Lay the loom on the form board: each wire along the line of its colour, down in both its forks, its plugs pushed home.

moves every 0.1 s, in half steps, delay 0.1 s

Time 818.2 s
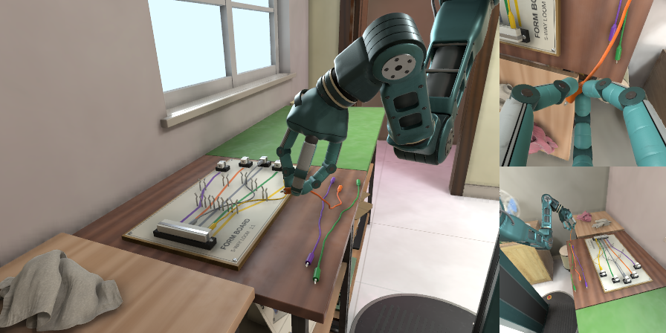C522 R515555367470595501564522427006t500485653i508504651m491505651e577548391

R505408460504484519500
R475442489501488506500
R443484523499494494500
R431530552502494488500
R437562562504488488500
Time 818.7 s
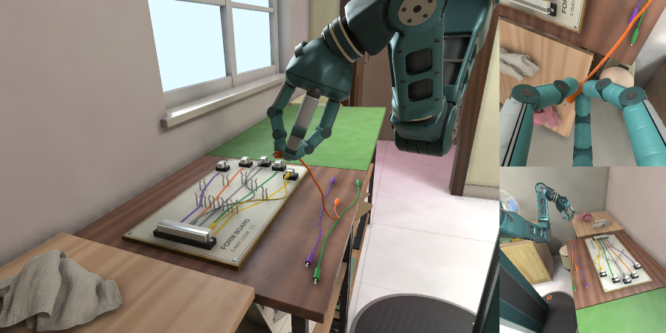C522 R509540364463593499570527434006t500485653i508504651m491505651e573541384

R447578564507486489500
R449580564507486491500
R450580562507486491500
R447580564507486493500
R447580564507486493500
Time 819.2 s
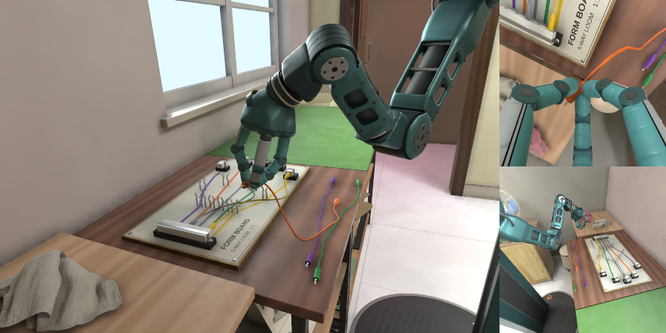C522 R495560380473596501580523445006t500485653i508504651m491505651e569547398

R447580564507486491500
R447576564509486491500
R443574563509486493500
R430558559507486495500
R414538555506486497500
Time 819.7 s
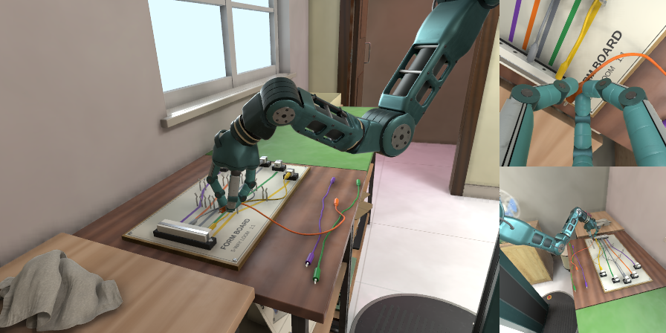C522 R480581398481598505589519458006t500485653i508504651m491505651e565549410

R403520552506486499500
R405516548506486499500
R423520534506488501500
R449528518506490503500
R477520505504492502500
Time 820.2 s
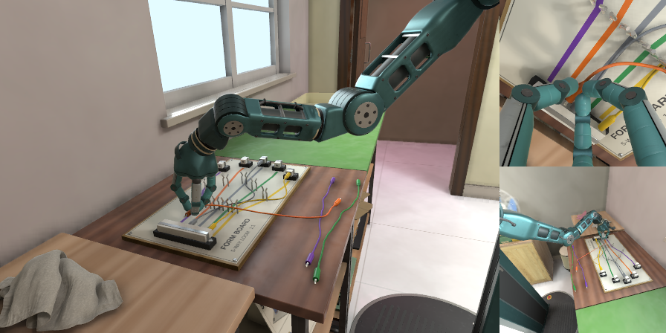C522 R459588409482598508593519469006t500485653i508504651m491505651e550537414

R492506501
hold
hold
hold
hold
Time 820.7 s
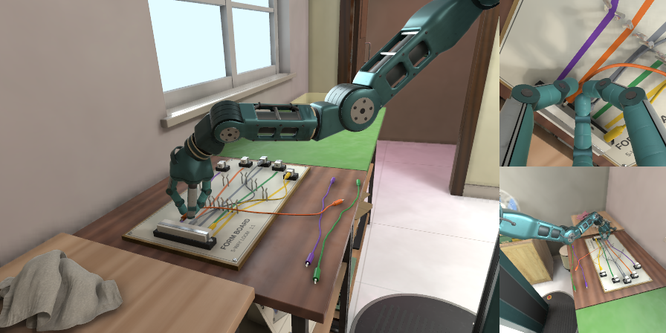C522 R458589409481598509593520471006t500485653i508504651m491505651e550536414

R501504496
R501508492
R497506490
R495502489
R494500487
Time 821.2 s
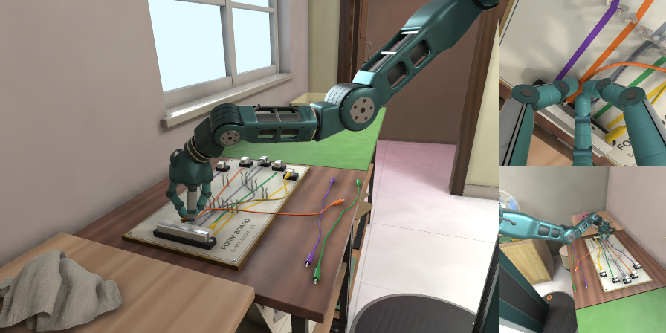C522 R458590407481598509593520471006t500485653i508504651m491505651e549535413

R494498487
hold
hold
R497498492t500508497i494497497m505497498
Rt500509496i493496496m506497497
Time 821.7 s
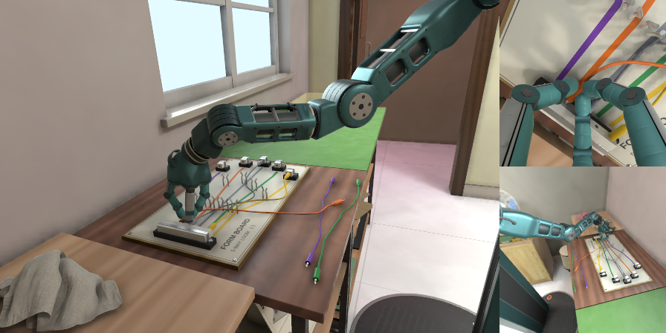C522 R457590407482598509593520470006t500485653i508505651m492505651e548534412

Rt500510496i492495495m507496496
R495496489496500503500i491495494m508495495
R492496483491500505500t500511495i490494494m509495495
R487498474489498505500t500512494i489494493m510494494
R484498468491498505500t500513494i488493493m511494493
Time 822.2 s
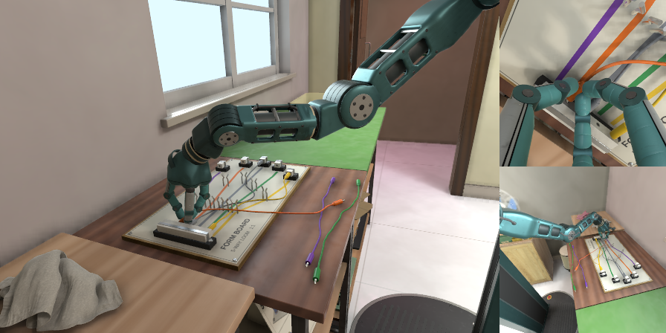C522 R457590406481598507593521470005t500485653i508504651m492505651e549534413

R484496468t500514493i487492492m512493492
Rt500515493i486492491
R486496468t500516492i485491490m513492491
Rt500517491i484491489m514492490
Ri483490488m515491489
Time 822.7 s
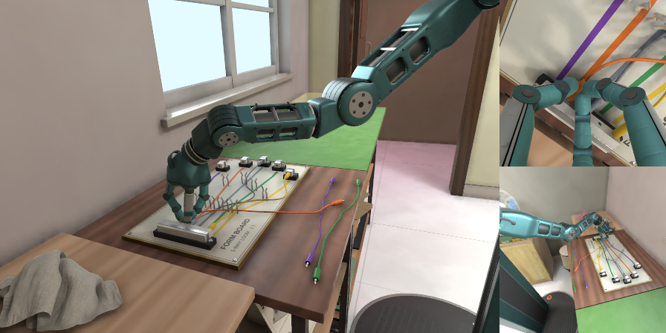C522 R457590404480598505593521469004t500485653i507504651m493504651e548533412

Rt500518490i482490488m516491488
R491498479t500513494i487492492m512493492
R497498492t500504498i496498498m503498498
R503498504t500499500i501500500m499500500
R505496511t500499500i501501500m499501500
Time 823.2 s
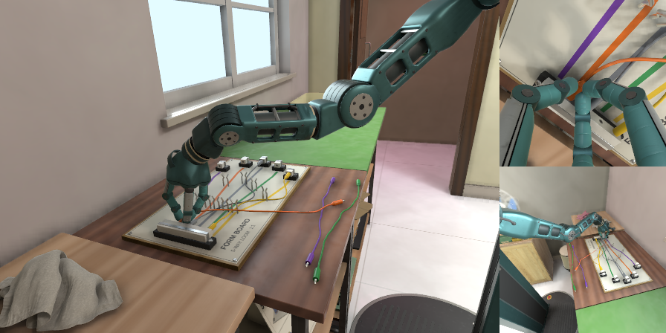C522 R457590405479598504593521470006t500484653i508505651m492504651e549535413

R505494511t500498500i502501500m498501500
R505484511t500498500i502501500m498501500
R505478511t500494499i507504500m493504500
R503484506t500490500i512507501m488507501
Rt500493499i512507501m488507501
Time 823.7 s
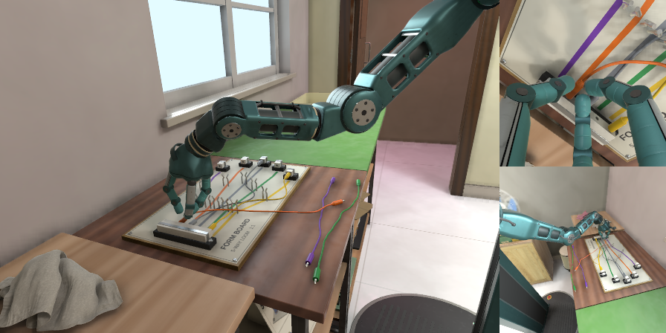C522 R458586407478598503593522470021t500477653i514508651m486508651e551537415

Rt500496500
Ri504502501
R500492498500502500500t500501500
R508472499498508500500t500501500
R524454503496514499500
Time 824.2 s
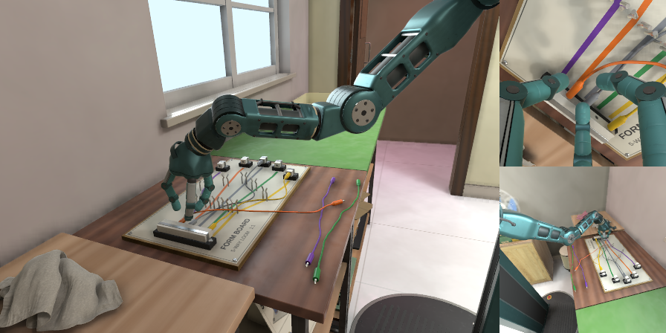C522 R458585407479598504593521469035t500474653i523513652m478513652e551537415

R563464512494520497500
R596482519495526495500
R614498523495528495500
R616500523495528495500
R616502523495528495500
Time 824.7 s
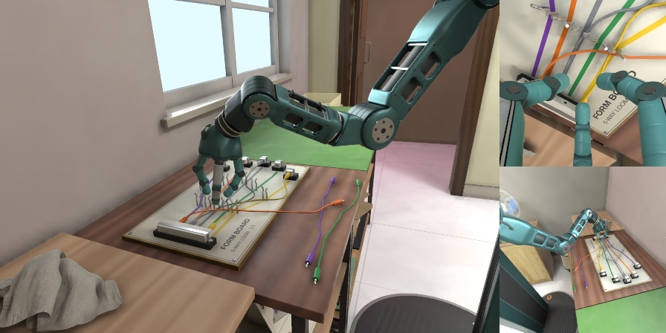C522 R478579410481598503585518450035t500474653i523513653m478513652e561547416

R616502523495530495500
R616502523495530493500
R616502523493528493500
R616502523493528495500
R618502525495530495500
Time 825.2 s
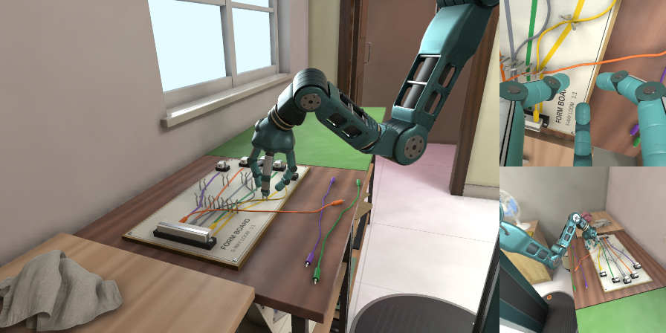C522 R507579416484599501570512430035t500474653i523513653m478513652e580559419

R616508525495530493500
R614516523495530493500
R612528523495528493500
R604538522495528495500
R586538519495524495500
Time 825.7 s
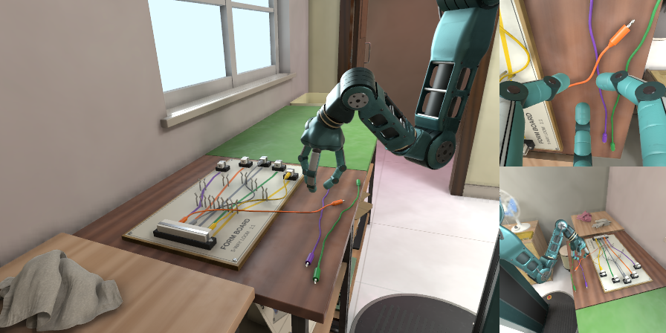C522 R536583422488599499550506414035t500474653i523513653m478513652e600565425

R565530514497518496500
R533516506
R510506501500504498500
R500502500
hold
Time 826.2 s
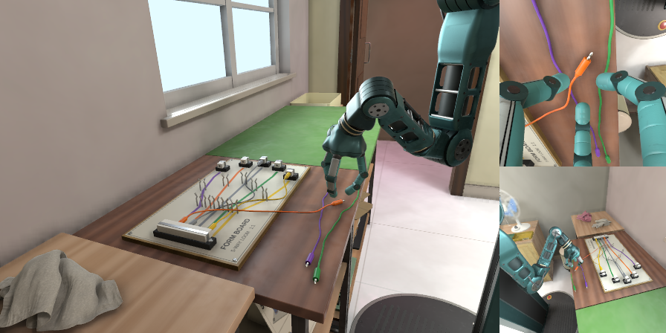C522 R548588424489599498540503408035t500474653i523513653m478513652e613566429

R500504500t500504500i497498500m503498500
R500520502501498494500t500505500i495497500m504498500
R498536502502496488500t500505500m504498500
R498540502502496484500t500505500i495497500m504498500
R498534500502498486500t500505500i495497500m504498500
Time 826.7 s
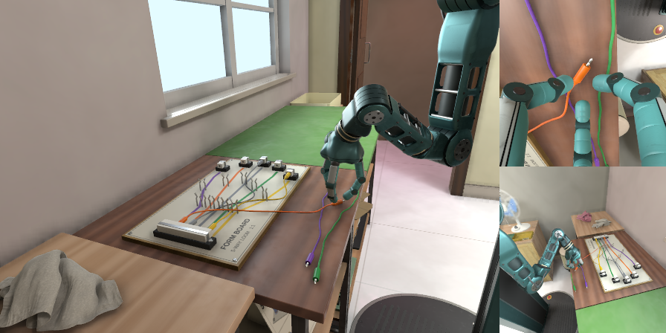C522 R548594424496600499542501409024t500480653i518510653m482511652e612566429

R498524500t500505500i495497500m504498500
R500516500500500498500t500505500i495497500m504498500
R500510500t500499500i495497500m504498500
R502508500t500498500i495497500m504497500
R500510500i495497500m504497500
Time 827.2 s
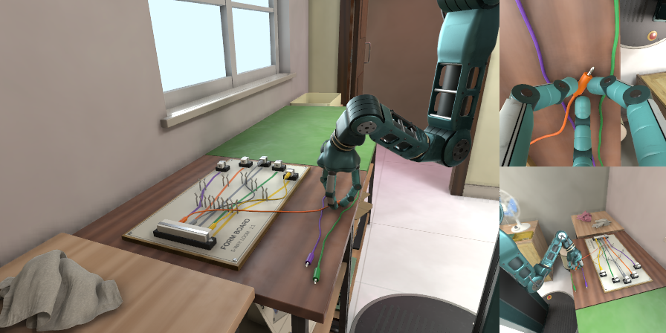C522 R548597424500600500542500409013t500483653i512507653m487507653e612566429

Ri495497500m505497500
Ri495497500m505497500
R496510499i495497500m501500500
Ri494497499
Rt500507497i491495495m509495495
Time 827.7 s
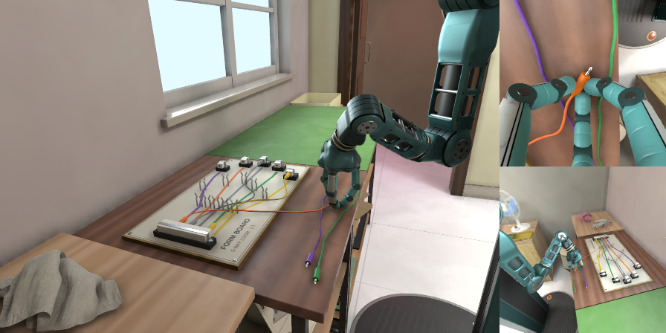C522 R548597424500600500542500409010t500482653i509505653m490506653e612566429

Rt500519490i477487483m524486483
Rt500529482i467481469m534480470
Rt500530481i465480467m534480467
Rt500528483i468482471m531482471
R498500498502498500500t500524486i472484477m527484477
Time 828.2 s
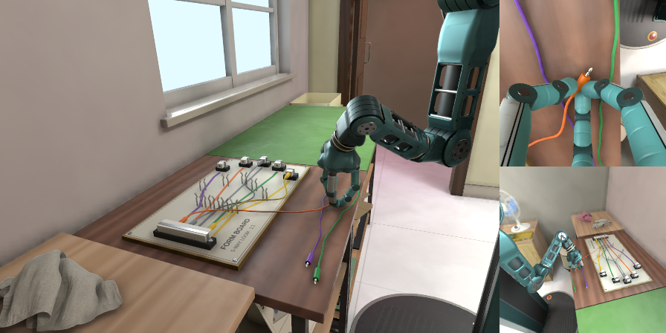C522 R548597424500600500542500409002t500484651i506503651m495503651e612566429

R499478496510490503500t500520489i476486482m523487482
R497450494519482509500t500516492i481489487m519489487
R495422493527480512500t500512495i486492491m514492491
R495408493531480512500t500508497i491495494m509495495
R495402493531480512500t500505498i494497497m505497497
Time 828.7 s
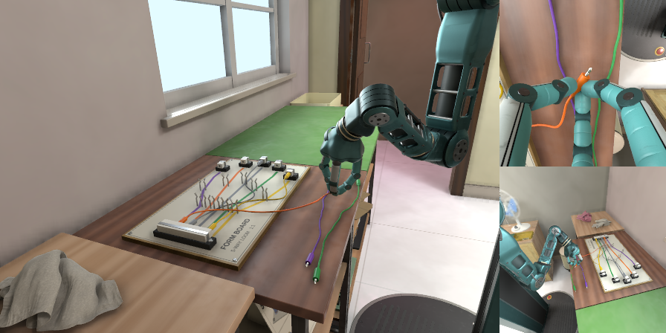C522 R547586424493599514552516416004t500483652i507504652m494503651e610566428

R495400493533480512500
R493396495533482510500
R486394496533484510500
R473392503527488508500
R462394511524492505500
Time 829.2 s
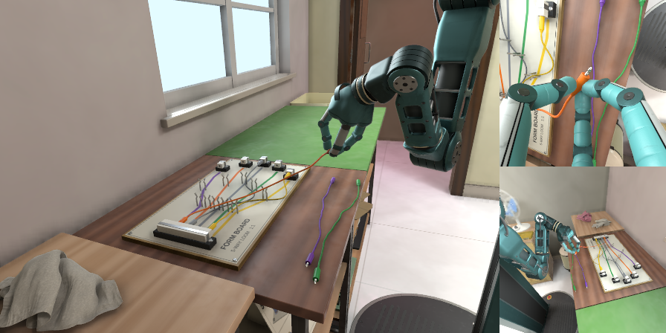C522 R543556423478589540561545435005t500483653i507504652m494504652e598564416

R448402528518496504500
R440416543511500506500
R435440566505500507500
R435462584503500508500
R435476594501500510500
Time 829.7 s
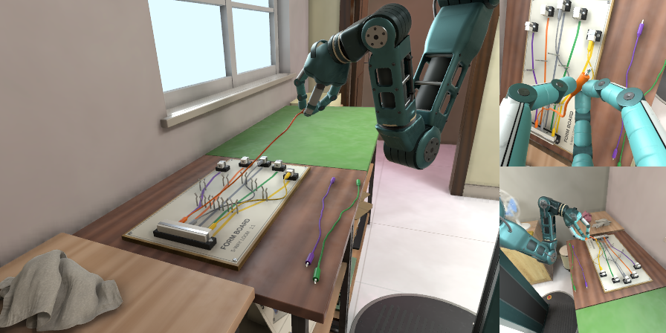C522 R528537436474584548560553440005t500483653i507504652m494504652e580557412

R435482596499500510500
R433488596497498508500
R427494593496496503500
R422500589492496497500
R416506586491494493500
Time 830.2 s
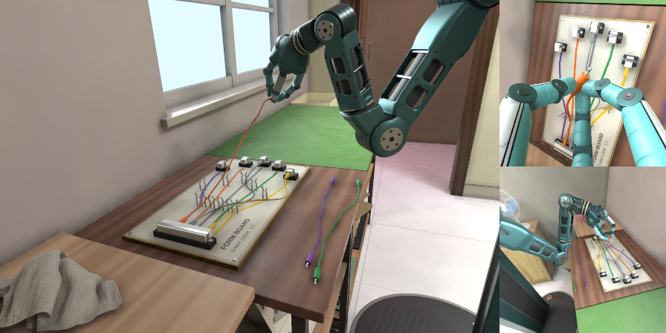C522 R512534458470584546558554439005t500483653i507504652m494504652e571555423

R417516584489492489500
R425528583487492488500
R452552578486494486500
R483576572486496486500
R506594563488496486500
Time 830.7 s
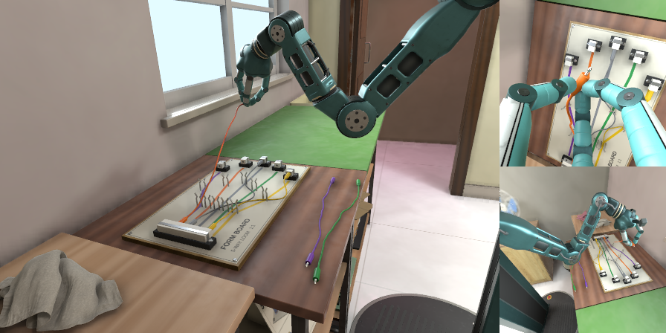C522 R496544481480592534568538437005t500483653i507504652m494504652e561548441

R515600556489496489500
R512602546492496487500
R497594540492496487500
R465562534494496487500
R444536531493496489500
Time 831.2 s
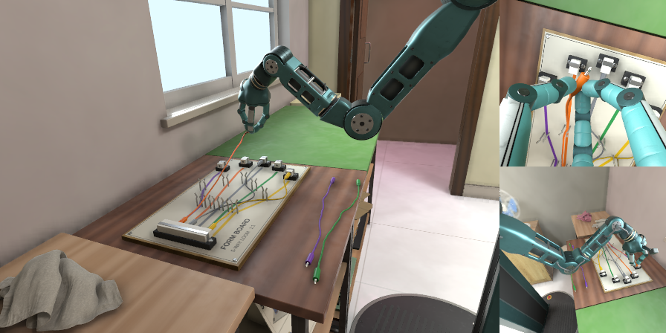C522 R495567493491596526574524437005t500483653i507504652m494504652e567550447

R456536525495496489500
R484556518495496491500
R498576512495494491500
R499580504493494491500
R495552479491492491500
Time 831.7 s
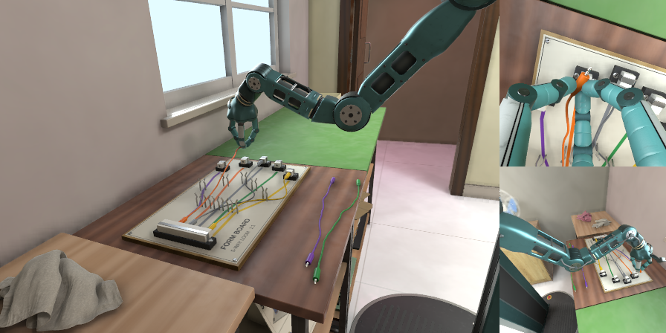C522 R490582497499598521578514439005t500483653i507504652m494504652e563547450

R486518456489492493500
R479500445486492496500
R480502449484490496500
R485508462482488498500
R491514477482488498500
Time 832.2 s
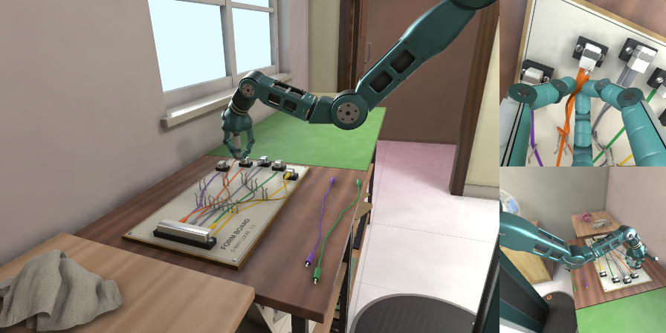C522 R486585486502600508584503445005t500483653i507504652m494504652e560544449

R497518490484492498500
R502518498488498498500
R502510500492500499500
hold
hold
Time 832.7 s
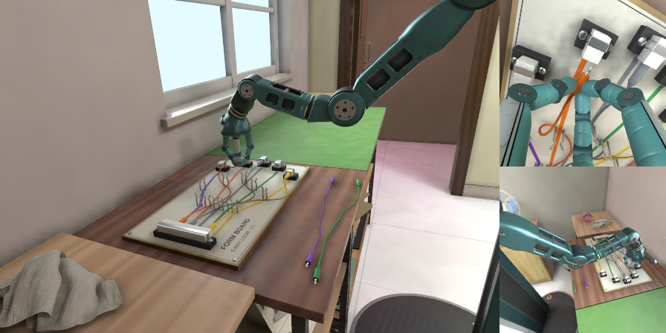C522 R486589484503600499585497448005t500483653i507504652m494504652e559543451

hold
R497506506502506500500
R494512511504512499500
R496510512
R500502512500504500500
R504498513
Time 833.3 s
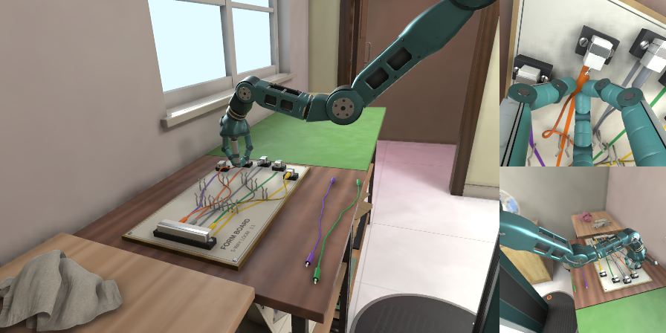C522 R485590486504600501582497443005t500483653i507504652m494504652e558542452

R506498513
R507498511
hold
hold
R505502509
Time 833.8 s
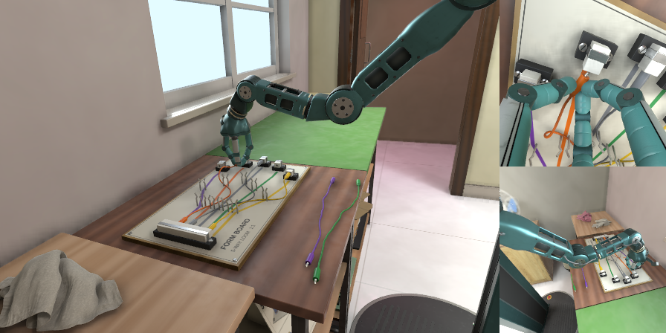C522 R485590487503600500582497443005t500483653i507504652m494504652e558542452

R505502509502500498500
R507500511506500497500
R510498515511500495500
R515500526
R518502533506502497500
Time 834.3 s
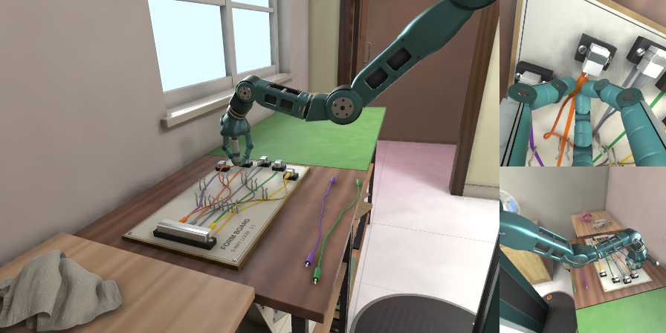C522 R486590488504600503582498443005t500482653i506504652m494504652e558542452

R516502530
R511500526504500497500
hold
hold
hold
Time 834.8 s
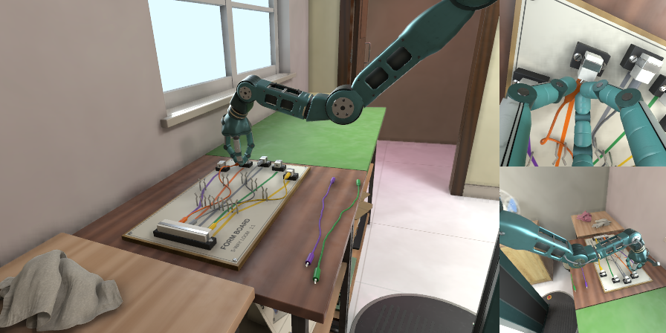C522 R487589490506600505582498443003t500484652i504502650m492504652e558542453

R498504498i501500500
R492504487t500497500i508505502m501500497
R492502483t500490501i517510503m491505499
R494494487t500487502i520511504m486508500
R496484487i518510503
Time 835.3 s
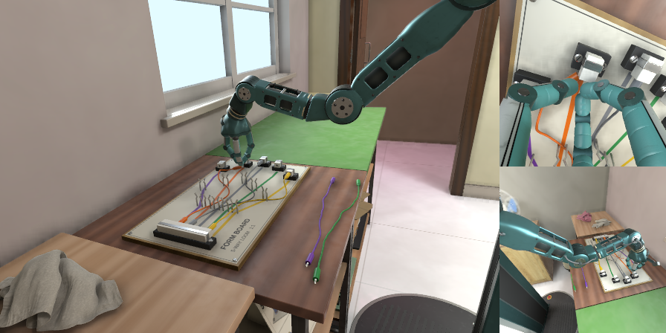C522 R486590489507600506582498443008t500483651i507504649m490506651e558542452

R497476492i515509503
R497482496i506504501
Ri501500500
Ri498499500
R500500502i498499500
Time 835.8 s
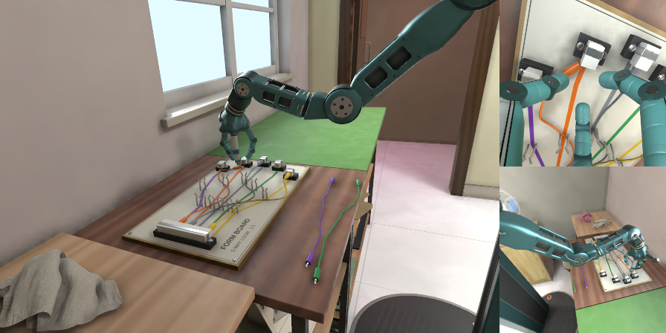C522 R486586487507600506582498443038t500474653i525514653m477513653e557541451

R502498502500502502500t500501500i498499500
R498496504499516504500
R496492503498528504500
R491490505497536506500
R492492503497538506500
